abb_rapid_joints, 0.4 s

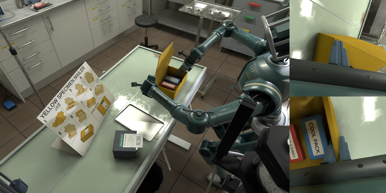R joints 100 17 -107 95 -108 69 -100, 535 -21 41, 44 3 -90, 5 -100 0, 9. L joints 88 56 -89 74 134 -57 16, 598 251 117, 32 -73 -61, 4 -63 78, 0. Torso joints 315. Base. Camera 158 1011 909, 38 -59 -72, -84 -54 0
T_ROB_R: MoveAbsJ [99.9,17.4,-106.8,94.6,-107.8,68.9,-100.1], vmax, fine, tool0;
T_ROB_R: g_MoveTo 9.0;
T_ROB_L: MoveAbsJ [87.8,56.2,-88.6,74.2,133.5,-57.4,15.5], vmax, fine, tool0;
T_ROB_L: g_MoveTo 0.0;
Set_torso [315.0];
Set_base [0.0,0.0,0.0];

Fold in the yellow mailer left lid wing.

T_ROB_R: MoveAbsJ [99.9,17.2,-106.8,94.4,-107.7,69.1,-99.8], vmax, fine, tool0;
T_ROB_R: g_MoveTo 6.2;
T_ROB_L: MoveAbsJ [100.0,59.8,-100.3,97.7,106.2,-44.5,44.8], vmax, fine, tool0;
T_ROB_L: g_MoveTo 0.2;
